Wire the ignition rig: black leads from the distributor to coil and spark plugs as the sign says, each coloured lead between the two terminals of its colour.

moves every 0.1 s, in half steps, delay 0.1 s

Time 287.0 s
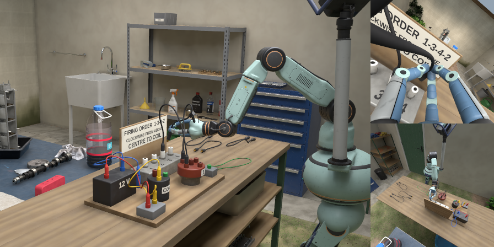C514 R490614687407511535534496594001t500485647i505501649m495501649e591532673

hold
hold
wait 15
R496498501496498489500
R491494504491494476500
R489490504488492468500t500521488i471485476m529485476
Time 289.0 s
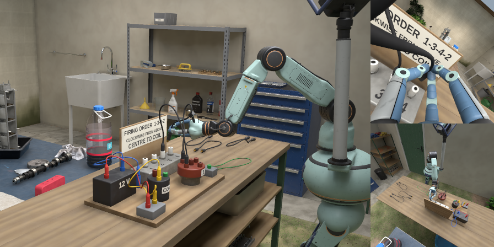C514 R490614687407515534534496594001t500485647i505501649m495501649e592531674

R490492506487492466500t500524485i467482471m533483471
R491492504487492471500t500528483i464480466m536481466
R493494503489494478500t500531480i461479460m539479460
R494498502495498487500t500534476i458477454m542478454
Rt500529481i462480463m538480463
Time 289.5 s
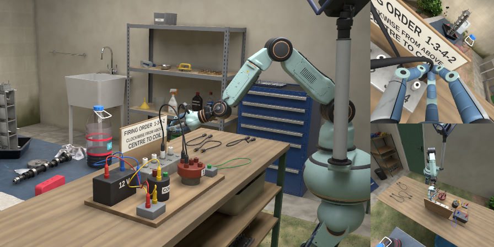C514 R487613688413542525526499596000t500485647i505501649m495501648e599522678

Rt500523486i468483472m532484472
Rt500519490i473486479m527487479
R500498500
hold
hold
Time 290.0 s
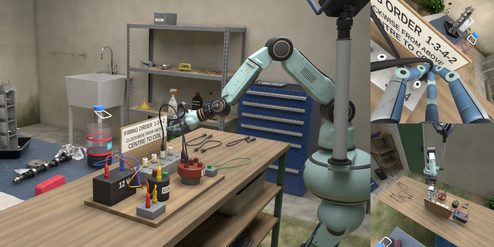C514 R487613688414544524526499596001t500485647i505501649m495501649e599521678

hold
hold
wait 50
R504506500499500503500
R509514501
R511520502499500503500
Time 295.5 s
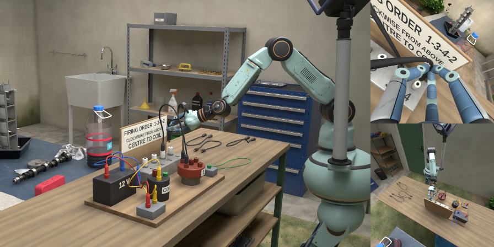C514 R487613688413543524526499596001t500485647i505501649m495501649e599521678

R511520502498500505500
R507518502498500505500
R504514500
R502508499
R500502500
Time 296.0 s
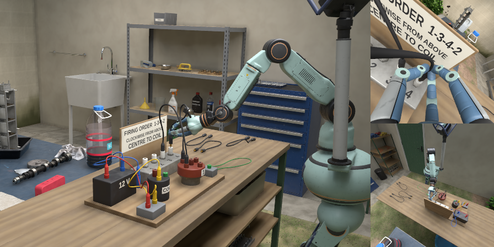C514 R490618689412541524526501596001t500485647i505501649m495501649e597524678

hold
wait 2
R498504501
R499508503498500501500
R501510502
R500512500
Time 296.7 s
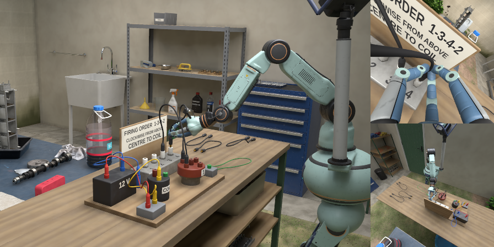C514 R489619689412541523526502596001t500485647i505501649m495501649e597524679

R500512500
R500510500t500522488i470484476m530485476
Rt500525485i466482470m533482470
R500508500t500529482i463480464m537480464
Rt500532478i460478458m540479458
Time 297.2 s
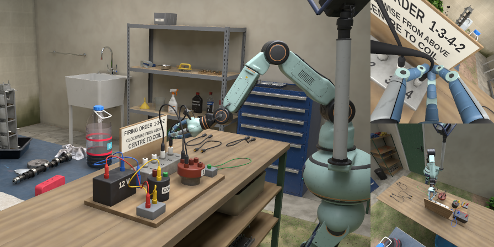C514 R489620689412540523526502596000t500485647i505501649m495501649e596525679

Rt500535474i457476450m543477450
Rt500536473i456476448m544477448
R501506497
R501510497
R499514498
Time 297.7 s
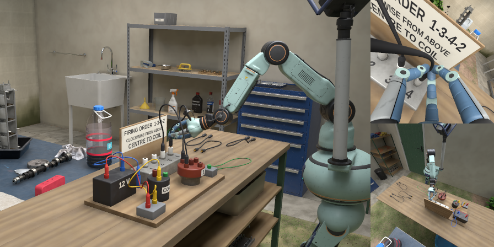C514 R489621689412540523526502596000t500486647i505501648m496501648e596526679

R500518500
R500520500
R500524500
R499528498
R499524498
